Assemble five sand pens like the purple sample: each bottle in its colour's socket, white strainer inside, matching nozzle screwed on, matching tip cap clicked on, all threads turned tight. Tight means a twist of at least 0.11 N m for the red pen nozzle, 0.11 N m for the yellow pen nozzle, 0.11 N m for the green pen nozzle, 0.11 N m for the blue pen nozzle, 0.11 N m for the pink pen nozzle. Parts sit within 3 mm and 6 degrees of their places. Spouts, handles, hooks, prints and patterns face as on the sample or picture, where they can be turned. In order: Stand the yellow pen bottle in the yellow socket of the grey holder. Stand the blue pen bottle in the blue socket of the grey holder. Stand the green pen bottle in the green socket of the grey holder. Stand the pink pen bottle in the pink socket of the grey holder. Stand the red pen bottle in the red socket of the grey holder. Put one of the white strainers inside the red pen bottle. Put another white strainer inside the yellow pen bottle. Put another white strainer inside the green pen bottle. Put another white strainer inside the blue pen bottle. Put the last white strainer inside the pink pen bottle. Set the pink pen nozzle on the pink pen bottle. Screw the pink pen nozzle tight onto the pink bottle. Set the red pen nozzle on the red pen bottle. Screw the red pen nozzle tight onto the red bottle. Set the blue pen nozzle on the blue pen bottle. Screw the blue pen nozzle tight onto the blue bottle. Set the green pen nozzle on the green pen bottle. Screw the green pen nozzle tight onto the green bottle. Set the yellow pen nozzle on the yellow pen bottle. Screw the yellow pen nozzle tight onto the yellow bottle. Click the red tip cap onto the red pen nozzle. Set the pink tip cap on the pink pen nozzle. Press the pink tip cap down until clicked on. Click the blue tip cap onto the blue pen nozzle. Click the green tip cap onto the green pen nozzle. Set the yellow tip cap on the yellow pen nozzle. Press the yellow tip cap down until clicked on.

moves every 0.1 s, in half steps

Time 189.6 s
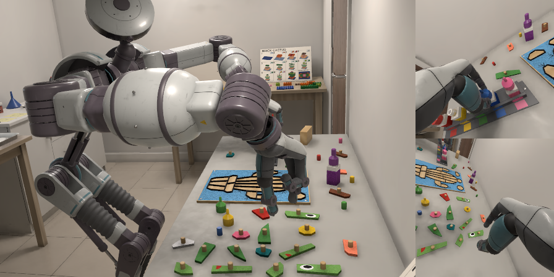C517 R528591431500600500577500563025t521526654i523589655m509554593e411540461 L552615633500600502402499522010t521463652i524420654m509446587e512537751

L501502502497582502500m500500496
L501502502497582502500
L501504502497580502500m500500496
L503502501497580502500
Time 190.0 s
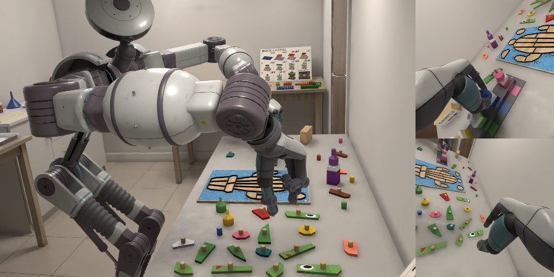C517 R528591431500600500577500563025t521526654i523589655m509554593e411540461 L552615633500600502429499570009t521463652i524420654m509446582e505538760

L503502501498582504500
L504502500499582503500m500499498
L503502498499582503500
L502502499499582503500
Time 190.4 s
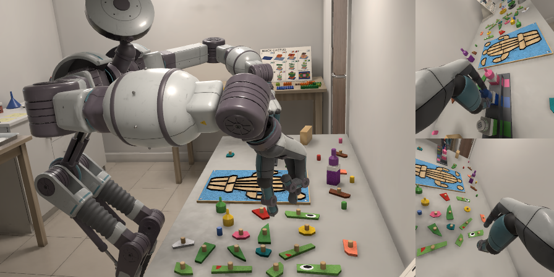C517 R528591431500600500577500563025t521526654i523589655m509554593e411540461 L553615632500600502477499597010t521463652i524420654m509445579e505539760

L502502499499582503500
L502504499499580503500
L501504497499580503500
L501502497501580502500
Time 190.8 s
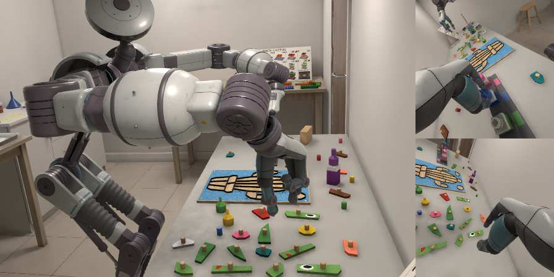C517 R528591431500600500577500563025t521526654i523589655m509554593e411539461 L553616632500600500531500595010t521463652i524420654m509445579e511547753

L500500500500476500500
hold
hold
hold
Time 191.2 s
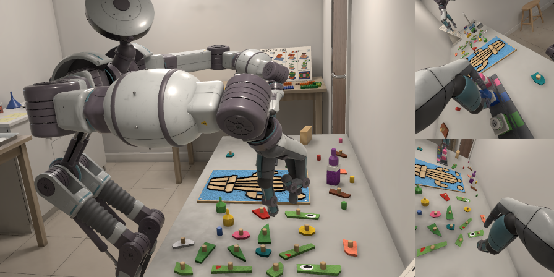C517 R528591432500600500577500563025t521526654i523589655m509554593e411540461 L552615632500600500522500598010t521463652i524420654m509445579e509548755

Lt505473491m500499500
Lt504479494i502521493m500499499e500482500
Lt503486497i501514496
Lt503483495i502517495
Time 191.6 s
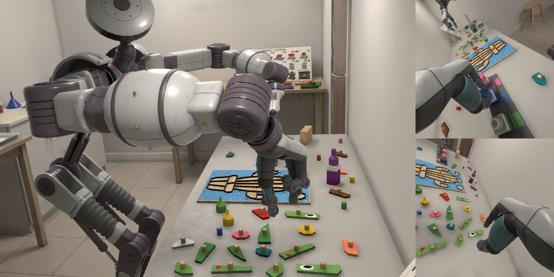C517 R528591431500600500577500563025t521526654i523589655m509554593e411539461 L553615632501600500521500598011t522464653i523420654m509444578e510545755

Lt502488497i501511497
hold
hold
L502502499500506500500
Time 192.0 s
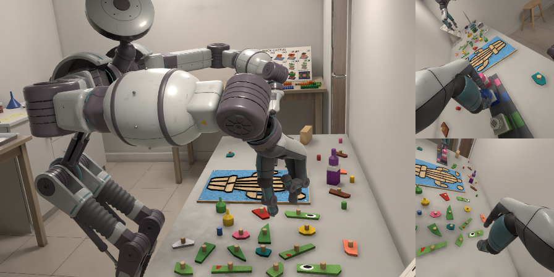C517 R528591431500600500577500563025t521526654i523589655m509554593e411539461 L553616632500600500522500598012t522464653i523420654m509444578e510545755

L503502498500514500500
L503502498500518500500i502512497
L502502499500518500500t501485496i502515496
L500504500500518500500t501482495i503518495
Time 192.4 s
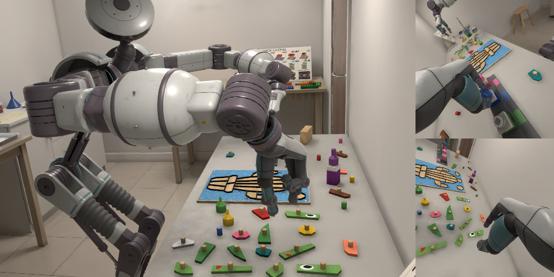C517 R528591431500600500577500563025t521526654i523589655m509554593e411539461 L553616632501600500533500594011t523464653i523420654m509444578e511547753

L500504500502516499500t501478493i503521493
L502502499503516501500t501475492i504524492
L502502499501518502500t502473491i505527491
L502502499500518500500t502472490i505527490
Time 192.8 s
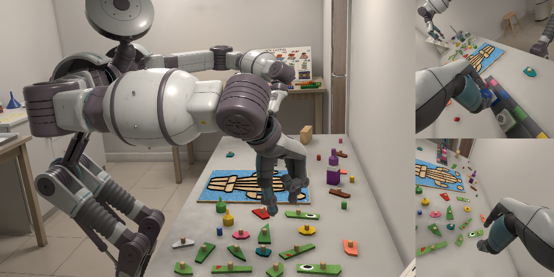C517 R528591431500600500577500563025t521526654i523589655m509554593e411539461 L553616632500600500544500590011t523463653i524420654m509444578e513548750

L500502500500516500500
hold
hold
L502502499502502499500t502476492i503525491
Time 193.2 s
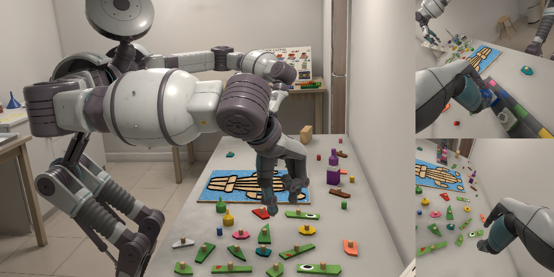C517 R528591431500600500577500563025t521526654i523589655m509554593e411539461 L553616632500600500549500587010t522463652i525420654m509444578e514549749

L502502499502504499500t501489497i501511497
Lt500501500i501500500
Li501499500
hold
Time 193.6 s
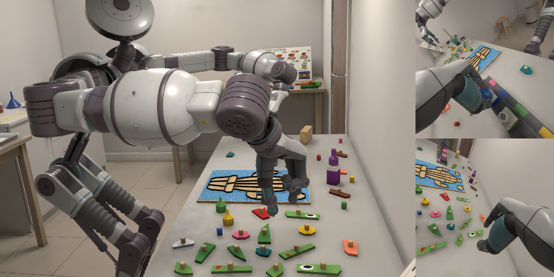C517 R528591431500600500577500563025t521526654i523589655m509554593e411539461 L553616632501600501551499586014t523465653i525418655m509444578e514549748

L500502500500496500500t499500500i500499500
L500500500500474500500t500501500i500499500
L499498503500450500500t500503500i499497500e473484540
L498496504498436501500t500504500i499497500
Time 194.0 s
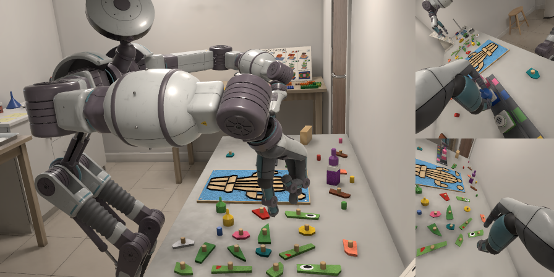C517 R528591431500600500577500563025t521526654i523589655m509554593e411539461 L553616632500600501530499595017t523467653i524416655m509444578e512548751

L497494502497440499500t500502500
L497496502497460499500t500501500m500501503
Lt499501500i499500500m500502508
Li499500500m500502509
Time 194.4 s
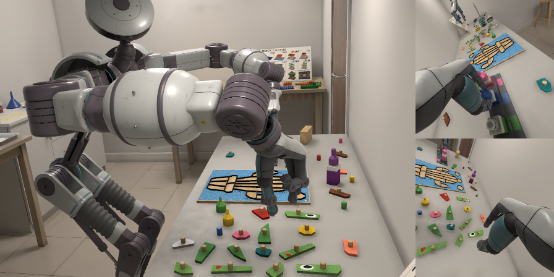C517 R528591431500600500577500563025t521526654i523589655m509554593e411539461 L553615633500600500507500600018t522469653i523415655m509446583e508545757

Lm500501509
L500500500i499499500m500500507
L500500500t500498500i500503500m499499505
L500500500500504500500t500496500i500505500
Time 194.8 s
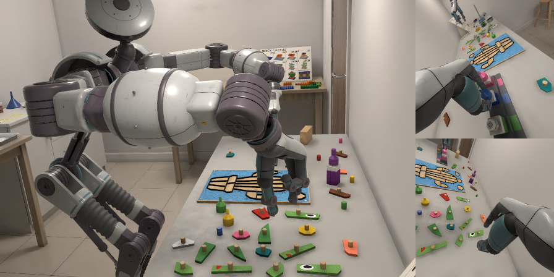C517 R528591431500600500577500563025t521526654i523589655m509554593e411539461 L553615632500600500508500600018t522468653i523415655m509446592e508546757

hold
Lt499497500i500505500m500500501
L502500499500518500500t500497501i500501500
L502502499502548499500t500497500i501505499
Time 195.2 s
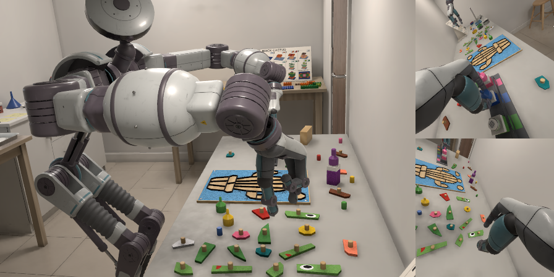C517 R528591431500600500577500563025t521526654i523589655m509554593e411539461 L553615632500600500517500599013t522466653i523418655m508446593e508546757

L501504497501572502500t501486496i502516495m500500497
L501504497501582502500t502475491i504527490m500501496
L501504497501584502500t503472490i505529489
L499504498503576501500i505529489m500500496
